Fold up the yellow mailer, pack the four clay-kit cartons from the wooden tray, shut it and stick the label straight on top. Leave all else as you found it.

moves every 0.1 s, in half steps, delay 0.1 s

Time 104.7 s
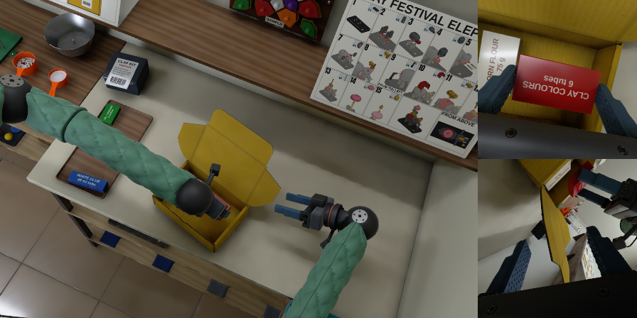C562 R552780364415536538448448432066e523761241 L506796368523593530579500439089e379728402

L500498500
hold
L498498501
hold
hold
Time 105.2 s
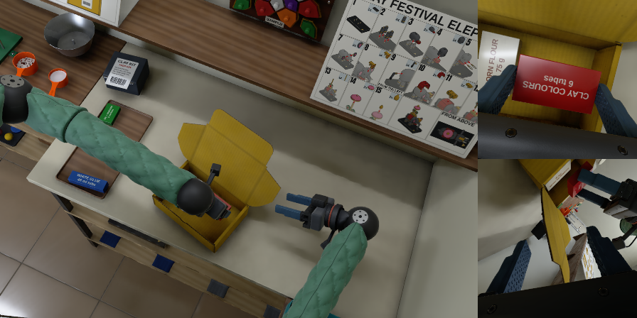C562 R553780364415536538448448432066e523761241 L507796368523593530579500439089e379728402

L496496499
L496512499
L498542500
L499562498e509528480
L497566497e509528480
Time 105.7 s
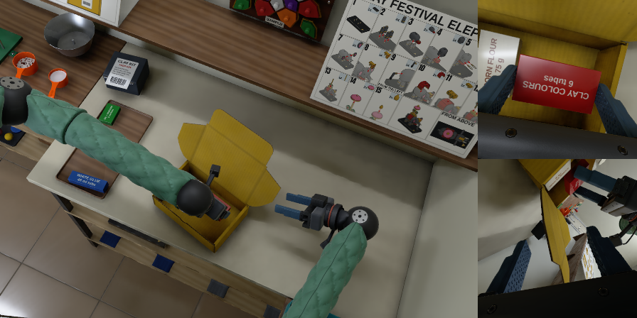C562 R553780364415536538448448432066e523761241 L507802368523593529579500439089e379731400

L496560499
L496556499
L499542498
L498528500
L498512500
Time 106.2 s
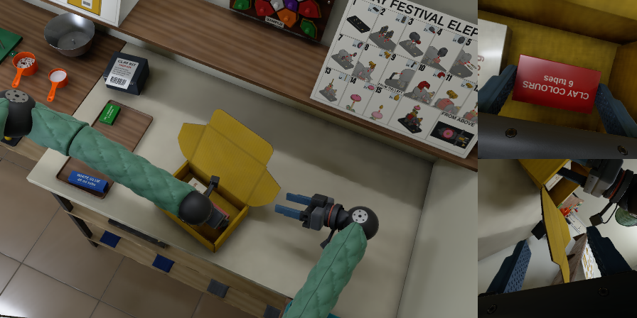C562 R553780364415536538448448432066e523761241 L507816368523593530579500439089e379737396

hold
L496498499500500500514
hold
hold
hold
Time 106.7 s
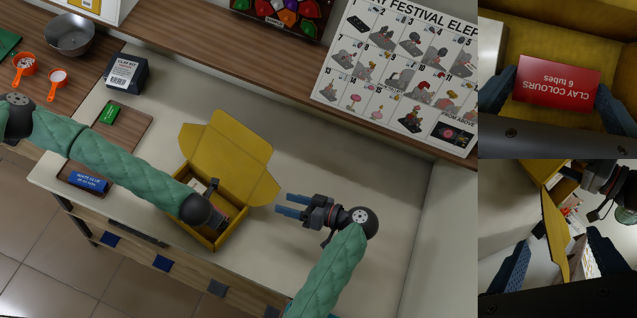C562 R553780364415536538448448432066e523761241 L507818368523593530579500439103e379737396

hold
hold
L497484497
L495458497e508482508
L491428496e506468518
L487402495e503460523
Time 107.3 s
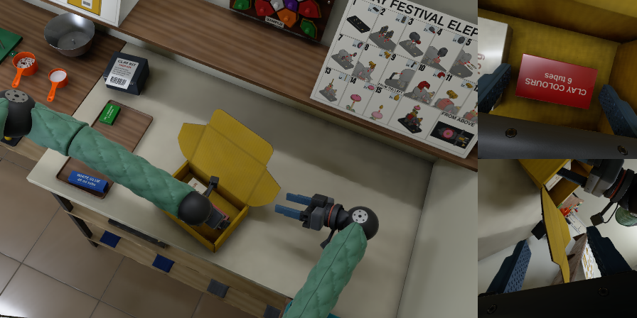C562 R553780364415536538448448432066e523761241 L506810367523593530579500439103e378734398

L473402502500500500460e487464528
L449418517500500500460e463466534
L421448537500500500460e436474538
L405472556500500500476e413480539
L394488567e397484537
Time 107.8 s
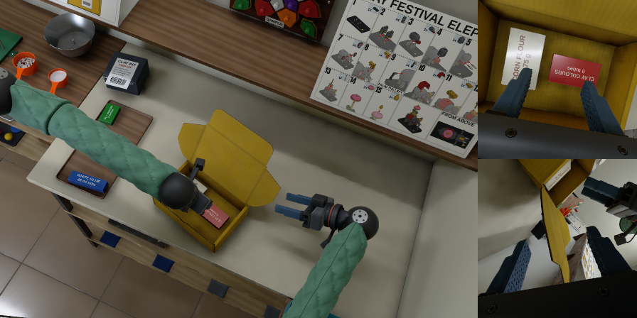C562 R552780364415536538448448432066e523761241 L492793373524592530579500438052e364725408

L387498572e389482534
L383502571500504500500e380478531
L380506564500512502500e375474526
L377508551500524502500e368470520
L372510536500536500500e361462515
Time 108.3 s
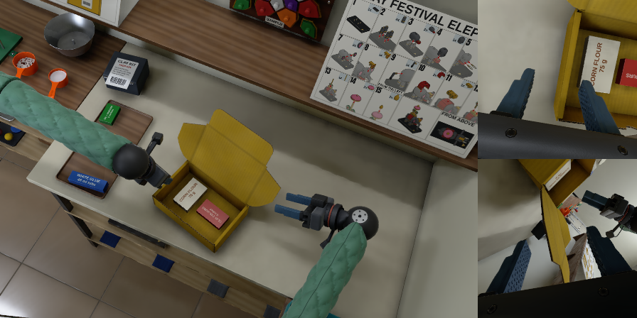C562 R553780364415536538448448432066e523761241 L462794390526593527573500432052e330719416

L369510523500548500500e358456508
L365512515500558500500e356448501
L362514509500564500500e358442493
L363516505500564500500e368440485
L365514507500564502500e379438480
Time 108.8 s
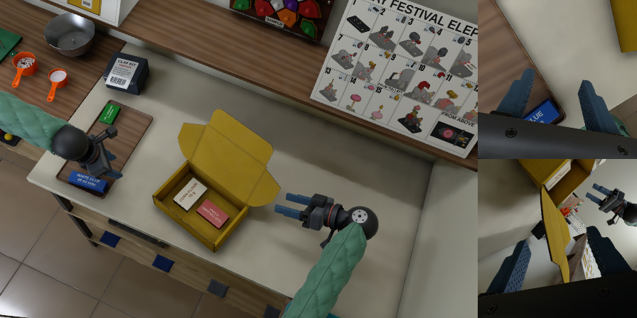C562 R552780364415536538448448432066e523761241 L427798394536592512530501405052e291704415

L365514507500566502500e387436475
L367514506500566500500e398438472
L372514505500562500500e412442471
L392512503500552502500
L438506502498530501500
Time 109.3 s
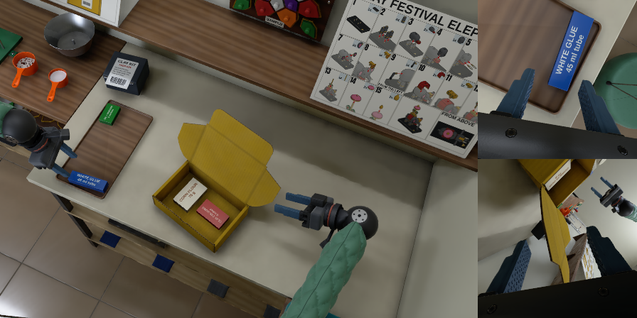C562 R552780364415536538448448432066e523761241 L396802395537593493480501402052e268691408

hold
L502498499
hold
L500496498502500500500
L501498496
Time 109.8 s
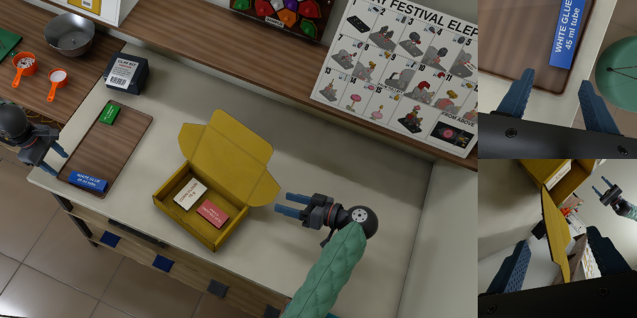C562 R552780365415536538448448432066e523761241 L392802396536593490472500404052e262688406

L521510489
L550524479
L568534475
L567536477
L556538480
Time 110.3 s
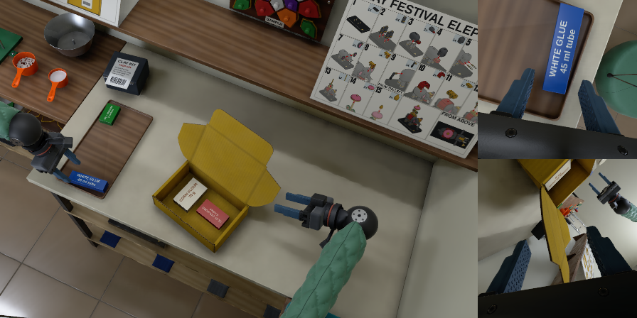C562 R552780365415536538448448432066e523761241 L404809392536593490472500404052e275696411

L543538483e566536518
L527534488e550526514
L512524493500500500472
L503510497
hold
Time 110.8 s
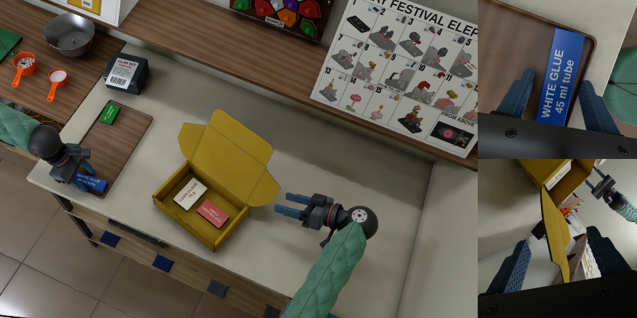C562 R552780364415536538448448432066e523761241 L410817390536593490472500404051e283701413

L500498498
hold
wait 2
L496486499500500498504
L492470500
L456446510500500500500
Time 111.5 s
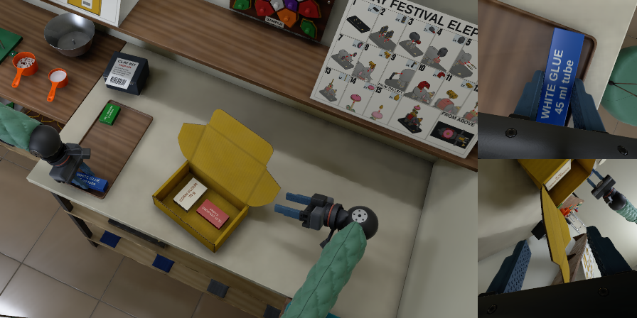C562 R552780365415536538448448432066e523761241 L410815390537593490472500404031e282700412

L417432522
L403430527500496500500
L418436526500492500500e421448469
L465450518500480500500
L516464512500468500500
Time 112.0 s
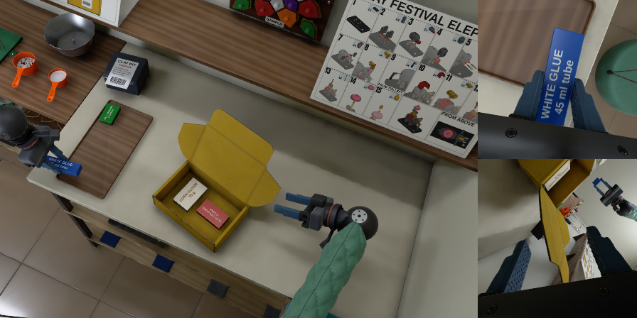C562 R552779364415537538448448432066e523761241 L392800396537593492477501403031e263689406

L572480499500458502500
L614486494500448502500
L640488490500440500500e632562550
L645490487500438498500e646566545
L645488485502438499500
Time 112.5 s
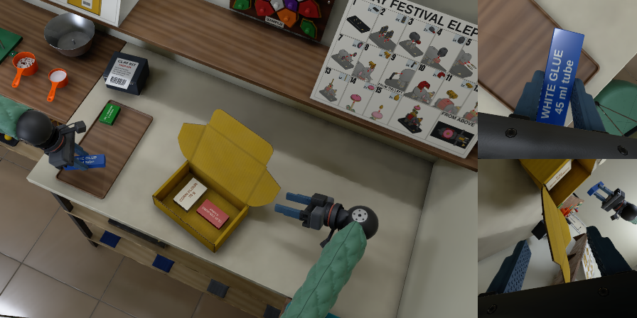C562 R552780365415536538448448432066e523761242 L415796396536593507520499402031e277695411

L641490484502438499500
L644490482502438499500e671572516
L642492482500442500500e673562506
L640492473500450500500e674556496
L636496464500460500500e668550486
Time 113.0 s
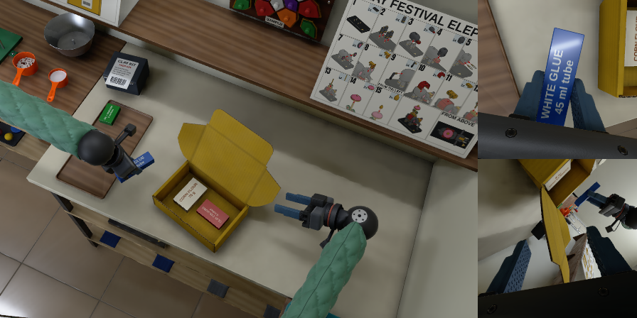C562 R552780364415536538448448432066e523761241 L455794392527593526570500428031e324715417

L629498450502472499500e658546475
L620498436502484499500e647540469
L619500423e645534462
L615502422e638528456
L618502419e637524450
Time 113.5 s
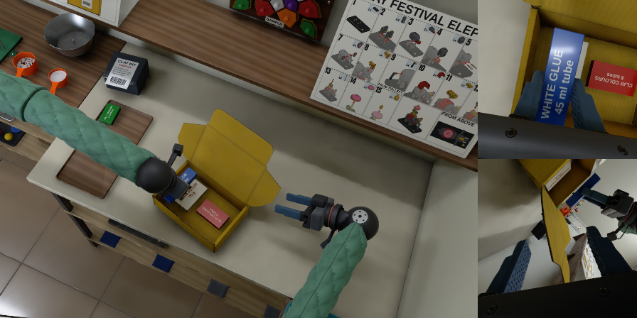C562 R553780364415536538448448432066e523761241 L488795376523593530579500439031e361724410

L611502421e630522444
L579500445
L530496476
L500496498
hold
